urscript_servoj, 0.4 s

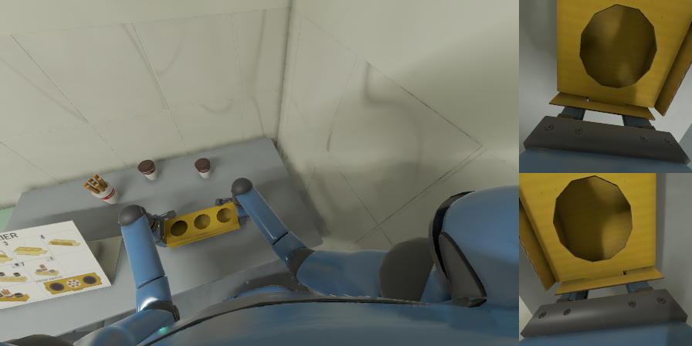R joints -25 12 86 5 -96 111, 472 -15 880, -1 10 -100, 100 8 0, 55. L joints 17 4 97 5 -102 79, 447 306 881, 1 -10 -100, -100 -8 0, 56. Torso joints 776. Base. Camera 102 -16 1693, 58 -13 -81, -22 -98 0
servoj([-0.4279, 0.2135, 1.5006, 0.0902, -1.6806, 1.9333]) # right
rq_move(105) # right
servoj([0.2961, 0.0720, 1.6850, 0.0959, -1.7788, 1.3770]) # left
rq_move(103) # left
set_torso([0.776])
set_base([0.000, 0.000, 0.0000])

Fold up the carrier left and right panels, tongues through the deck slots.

servoj([-0.4710, 0.2317, 1.4306, 0.0202, -1.6496, 1.9658]) # right
rq_move(103) # right
servoj([0.2420, 0.0556, 1.6563, 0.0177, -1.7153, 1.4143]) # left
